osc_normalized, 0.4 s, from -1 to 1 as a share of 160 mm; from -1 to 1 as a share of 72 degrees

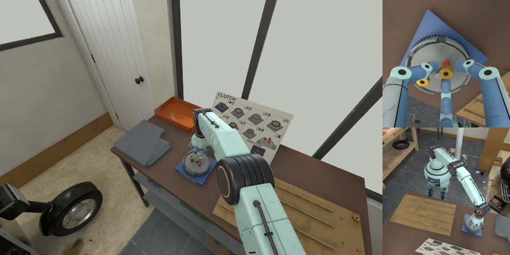R 486 505 89, -1 1 -100, 11 -99 -1, 31, tips 0 -24 146, 21 12 147, -21 11 147. Base. Camera 36 256 776, 59 40 -70, 56 -83 0

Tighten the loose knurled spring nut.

[0.000, 0.001, 0.000, 0.003, -0.006, 0.652, 0.55, 0.000, 0.000, 0.000, 0.000, 0.000, 0.000, 0.000, 0.000, 0.000, 0.000, 0.000, 0.000]
